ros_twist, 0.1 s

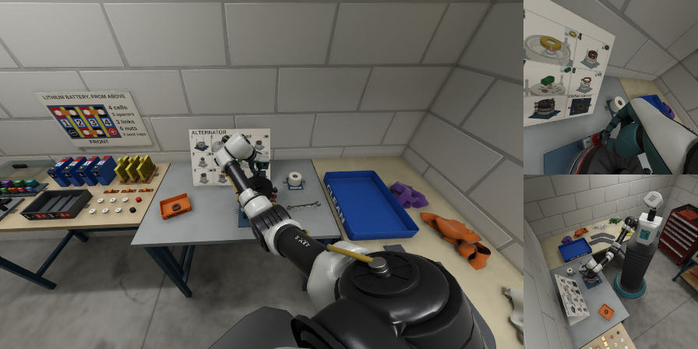R 585 -424 181, 1 1 -100, 17 -99 -1, 1, tips 14 35 124, 16 58 125, 6 44 66, -10 41 58, -21 41 52. Base. Head -37 41. Camera 60 -54 733, 60 -45 -66, -60 -80 0

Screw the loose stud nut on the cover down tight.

twist: {linear: {x: 0.008, y: -0.003, z: -0.002}, angular: {x: 0.00, y: 0.01, z: 0.74}}
gripper: {position: 0.000}
thumb: {thumb_x: -0.011, thumb_y: -0.068, thumb_z: 0.023}
index: {index_x: -0.010, index_y: 0.071, index_z: 0.023}
middle: {middle_x: 0.000, middle_y: 0.000, middle_z: 0.000}
ring: {ring_x: 0.000, ring_y: 0.000, ring_z: 0.000}
little: {little_x: 0.000, little_y: 0.000, little_z: 0.000}
cmd_vel: {linear: {x: 0.000, y: 0.000}, angular: {z: 0.00}}
head: {pan: 0.00, tilt: 0.00}
